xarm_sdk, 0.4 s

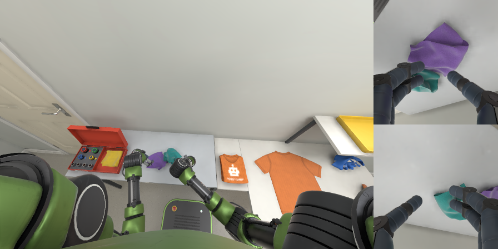R 392 38 108, 27 16 -95, -52 85 -1, 39, tips 0 -29 145, 12 28 147, -12 28 147. L 396 294 116, 20 -24 -95, 69 73 -4, 34, tips 0 26 145, 12 -25 147, -12 -25 147. Base. Camera 105 7 951, 59 5 -81, 8 -100 0
right.set_servo_cartesian([392.2, 37.9, 108.1, -179.4, 18.3, -148.3])
right.set_gripper_position(266)
right.move_thumb(0.0, -28.7, 145.4)
right.move_index(11.5, 27.8, 146.8)
right.move_middle(-11.5, 27.8, 147.1)
left.set_servo_cartesian([395.8, 293.7, 115.8, -177.7, 18.0, 137.4])
left.set_gripper_position(229)
left.move_thumb(0.0, 26.1, 145.3)
left.move_index(11.5, -24.7, 146.6)
left.move_middle(-11.5, -25.2, 146.7)
base.move(0.0, 0.0, 0.0)

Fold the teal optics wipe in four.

right.set_servo_cartesian([396.4, 46.2, 105.6, -180.7, 17.1, -151.0])
right.set_gripper_position(265)
right.move_thumb(0.0, -28.8, 145.4)
right.move_index(11.5, 27.9, 146.8)
right.move_middle(-11.5, 27.9, 147.1)
left.set_servo_cartesian([399.4, 295.6, 116.5, -177.8, 18.0, 137.4])
left.set_gripper_position(231)
left.move_thumb(0.0, 26.2, 145.3)
left.move_index(11.5, -25.4, 145.9)
left.move_middle(-11.5, -24.9, 146.0)
base.move(0.0, -0.2, 0.0)
